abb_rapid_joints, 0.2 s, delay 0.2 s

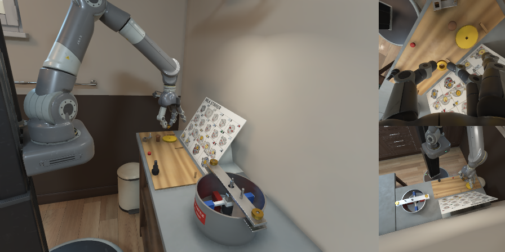R joints -39 24 -39 111 4 59 -46, 551 57 150, 1 0 -100, 94 34 1, 22, tips 0 -24 176, 30 99 175, 0 22 178, -30 108 170. Torso joints 779. Camera 24 -788 525, 58 73 -36, 80 -59 9
MoveAbsJ [-39.1,24.3,-38.9,111.2,3.8,59.1,-45.5], vmax, fine, tool0;
g_MoveTo 21.8;
Set_thumb [0.0,-23.6,175.5];
Set_index [30.3,99.5,174.8];
Set_middle [0.0,21.5,177.8];
Set_ring [-30.3,108.3,170.1];
Set_torso [778.8];

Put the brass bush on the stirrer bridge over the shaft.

MoveAbsJ [-31.3,21.7,-45.2,113.2,2.9,61.2,-49.5], vmax, fine, tool0;
g_MoveTo 7.3;
Set_thumb [0.0,-14.3,172.6];
Set_index [30.3,99.2,175.0];
Set_middle [0.0,7.6,173.3];
Set_ring [-30.3,109.0,169.7];
Set_torso [777.5];
